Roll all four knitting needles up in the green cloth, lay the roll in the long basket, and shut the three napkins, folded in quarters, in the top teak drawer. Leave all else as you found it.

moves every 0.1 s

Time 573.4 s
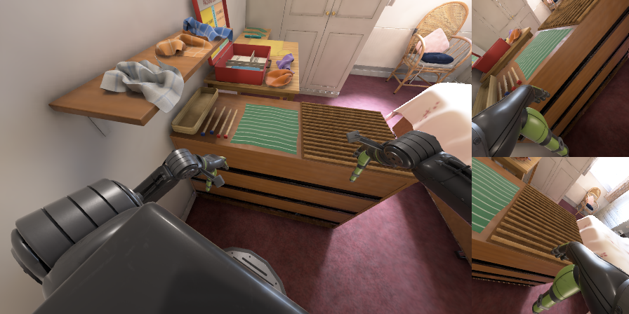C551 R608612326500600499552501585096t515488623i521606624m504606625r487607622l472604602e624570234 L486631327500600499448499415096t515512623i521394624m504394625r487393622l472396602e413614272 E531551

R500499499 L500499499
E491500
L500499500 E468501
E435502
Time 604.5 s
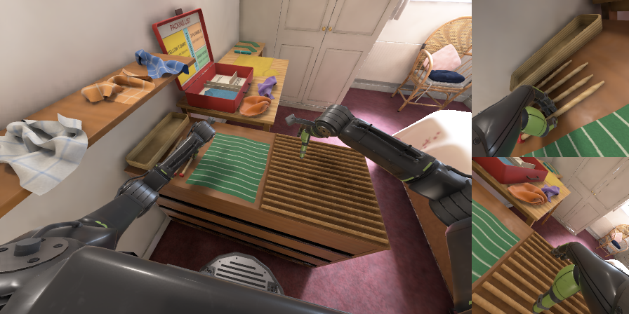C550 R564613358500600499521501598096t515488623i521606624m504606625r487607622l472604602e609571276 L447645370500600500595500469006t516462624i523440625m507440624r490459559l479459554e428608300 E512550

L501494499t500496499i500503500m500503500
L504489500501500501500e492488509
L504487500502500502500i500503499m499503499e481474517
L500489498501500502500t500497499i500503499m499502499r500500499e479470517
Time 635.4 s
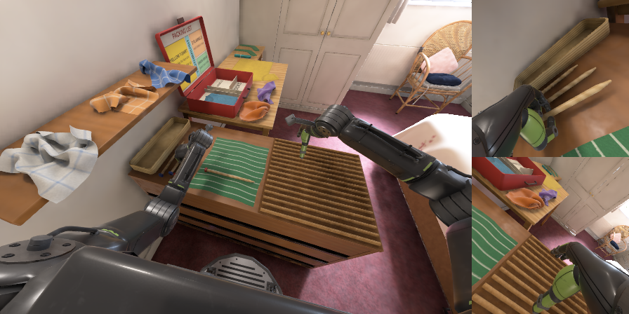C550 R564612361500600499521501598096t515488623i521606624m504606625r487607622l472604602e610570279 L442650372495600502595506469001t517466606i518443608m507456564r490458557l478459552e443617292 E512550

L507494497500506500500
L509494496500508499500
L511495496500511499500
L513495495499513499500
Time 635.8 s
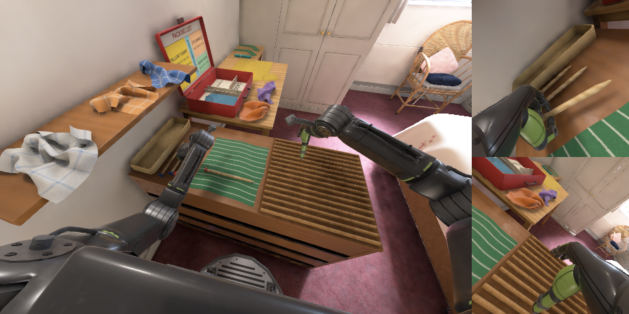C550 R564612361500600499521501598096t515488623i521606624m504606625r487607622l472604602e610570279 L446648371496600502591505458001t517466606i518443608m507456564r490458557l478459552e442618290 E512550

L515495495499514499500
L517495495499516499500
L517496495499517499500
L518496495500517499500
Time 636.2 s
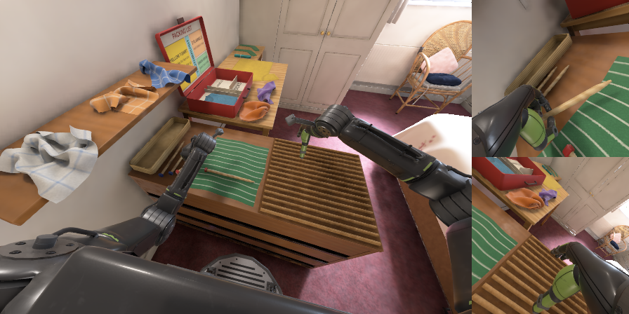C550 R564612361500600499521501598096t515488623i521606624m504606625r487607622l472604602e610570279 L452647369497600501580503440001t517466606i518443608m507456564r490458557l478459552e441620287 E512550

L518496494500517499500
L517497494499517499500
L517498495499516499500
L516499495499515499500e492500498
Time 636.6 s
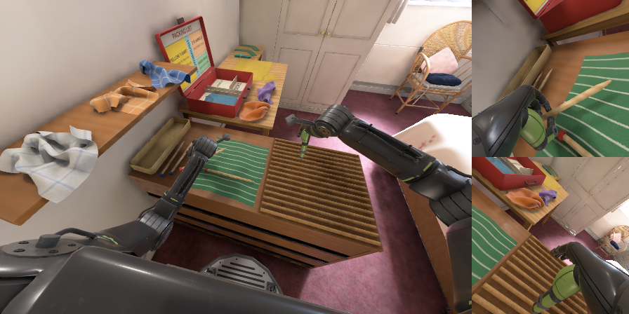C550 R564612361500600499521501598096t515488623i521606624m504606625r487607622l472604602e610570279 L461646367499600501560501420001t517466606i518443608m507456564r490458557l478459552e439621284 E512550

L516499495499515499500
L515499495499515499500
L516499495499516499500
L518500494499517499500
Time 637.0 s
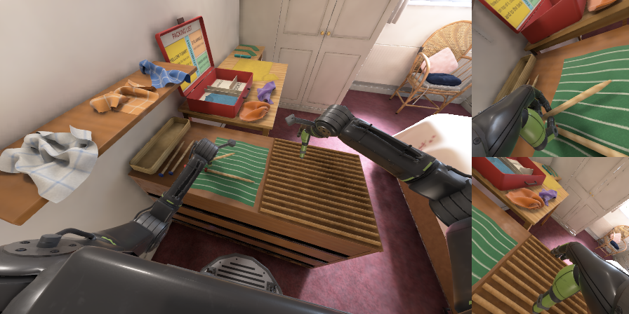C550 R564612361500600499521501598096t515488623i521606624m504606625r487607622l472604602e610570279 L468646365500600499540499408001t517466606i518443608m507456564r490458557l478459552e436621284 E512550

L519500494499518500500
L518500495499518500500
L518501495499518499500
L518501494499517499500
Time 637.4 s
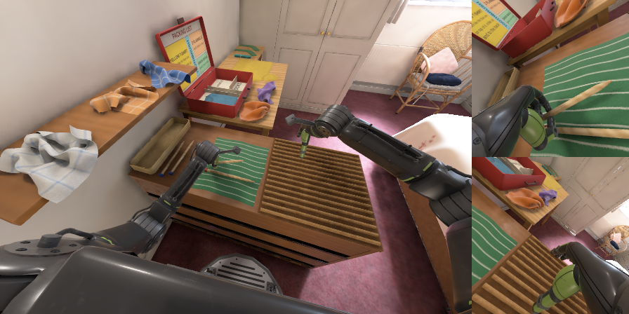C550 R564612361500600499521501598096t515488623i521606624m504606625r487607622l472604602e610570279 L477647363499600497514497401001t517466606i518443608m507456564r490458557l478459552e434621283 E512550

L518501494499517500500
L518501495499517500500t502496498i501504499
L516502495499515500500
L514502495499513499500
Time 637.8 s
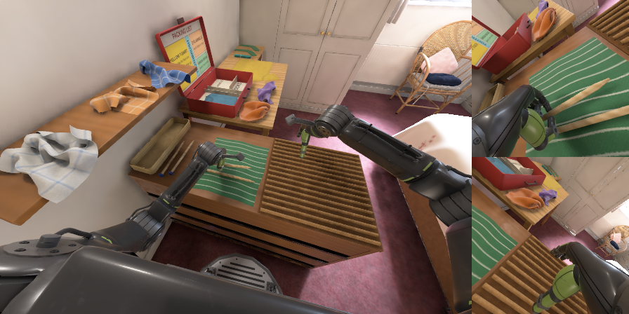C550 R564612361500600499521501598096t515488623i521606624m504606625r487607622l472604602e610570279 L484648361498600496489496401001t518466606i519443608m507456564r490458557l478459552e433620284 E512550

L512502496499512499500
L510502497499510500500
L508503497499507500500
L506503498499505500500
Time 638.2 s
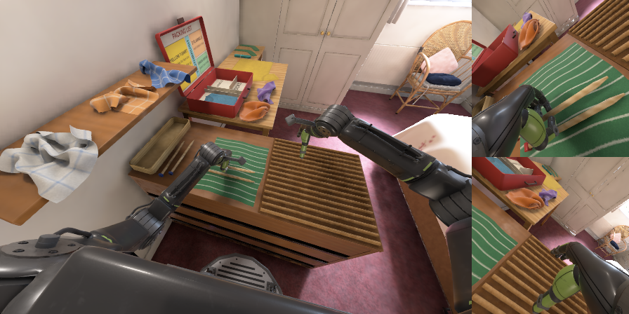C550 R564612361500600499521501598096t515488623i521606624m504606625r487607622l472604602e610570279 L489649360498600494475494403001t519466606i519443608m507456564r490458557l478459552e433620285 E512550

L503504499499503500500
L501505499499502500500
L501507499499501500500
L501507499
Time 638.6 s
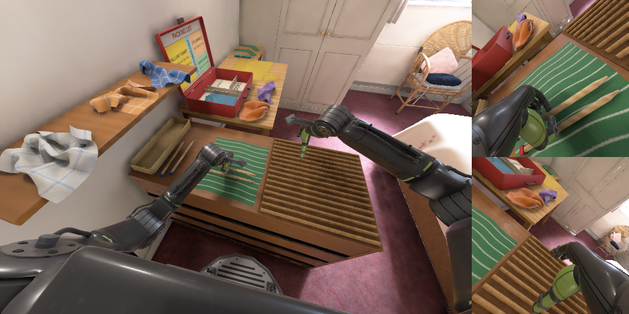C550 R564612361500600499521501598096t515488623i521606624m504606625r487607622l472604602e610570279 L490652359497600493471492405001t519466606i519443608m507456564r490458557l478459552e433620286 E512550

L501506499
L500505499499501500500
hold
L500500499500500500500
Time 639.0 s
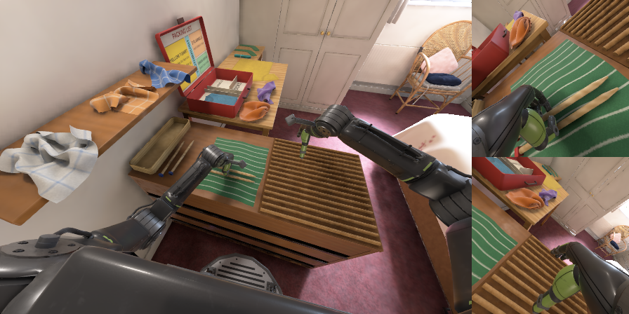C550 R564612361500600499521501598096t515488623i521606624m504606625r487607622l472604602e610570279 L490655359497600491470491405001t519466606i519443608m507456564r490458557l478459552e433620285 E512550

L500499499
hold
Lt500494497i501506497
L498498497t500488493i502511493m500500501r500500501
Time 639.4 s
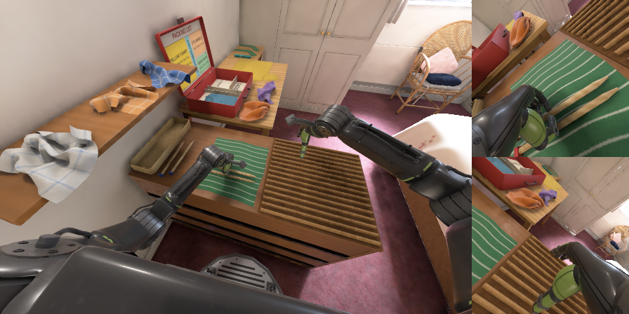C550 R564612361500600499521501598096t515488623i521606624m504606625r487607622l472604602e610570279 L490655359497600492470491405001t519466606i519443608m507456564r490458557l478459552e433620285 E512550

L497498496t501488494
Lt501496499i500503499r500500499
L499499498t501502501i499498501m500500499r500500499
Lt501504501i499496501
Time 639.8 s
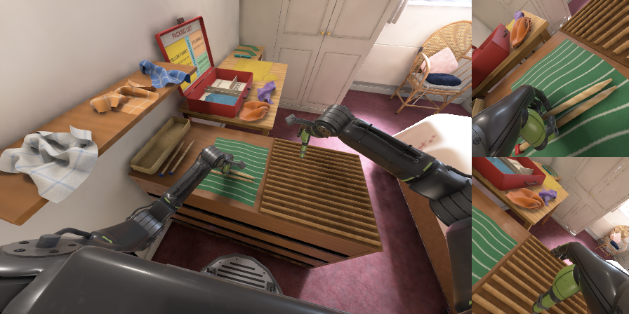C550 R564612361500600499521501598096t515488623i521606624m504606625r487607622l472604602e610570279 L490654358497600492470491405001t518466606i519442609m507456565r490458557l478459552e433620285 E512550

Lt500506500i499494499m500501500
Lt499507501i498492499m500501505r500500502l500500502
Lt499503500i498495499m500500506r500503504l500500503
Lt499500500i499498500m500500506r500502506l500501503
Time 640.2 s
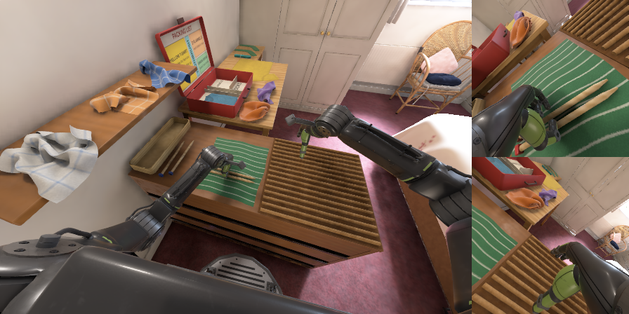C550 R564612361500600499521501598096t515488623i521606624m504606625r487607622l472604602e610570279 L490654358497600492470491405012t518473607i518434608m507457569r490459560l478459554e433620285 E512550

Lm500500505r500500504l500500503
Lr500499503l501502503
Lr500500502l501501503
Lr500500502
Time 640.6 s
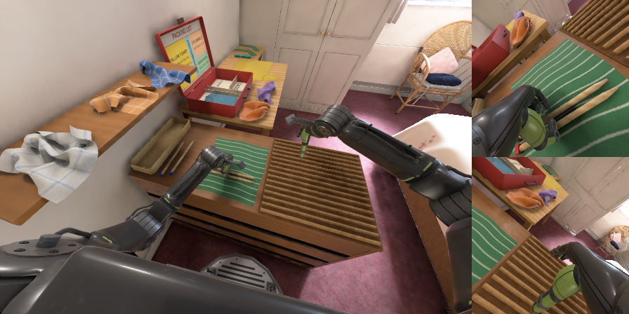C550 R564612361500600499521501598096t515488623i521606624m504606625r487607622l472604602e610570279 L490654358497600492470491405011t517472607i517434608m507457574r490460565l479461558e433620285 E512550

Li500501500
Lr500500501l500500501
L500496499
L500493499
L499490500
